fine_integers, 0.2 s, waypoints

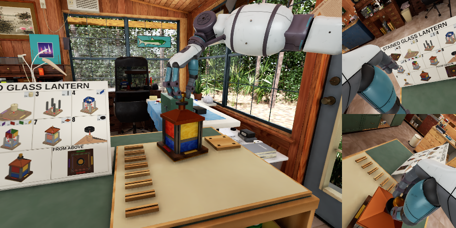R 797 -360 221, 0 0 -100, 8 100 0, 19, tips 22 37 153, 34 77 154, 9 77 154. L 740 171 348, 0 0 -100, -100 0 0, 119, tips 22 14 152, 30 -130 154, 6 -130 154. Base. Camera 319 20 311, 79 -55 -26, -57 -82 0
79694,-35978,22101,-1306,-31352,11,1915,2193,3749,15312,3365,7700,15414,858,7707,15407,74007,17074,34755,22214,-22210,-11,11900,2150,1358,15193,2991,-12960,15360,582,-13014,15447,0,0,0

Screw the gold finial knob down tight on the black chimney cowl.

79681,-35948,22132,-5291,-30939,-18,415,2212,4533,15115,3355,7411,15315,854,7410,15298,73952,17099,34755,22213,-22208,-4,11900,2150,1358,15193,2991,-12960,15360,582,-13014,15447,0,3,-1
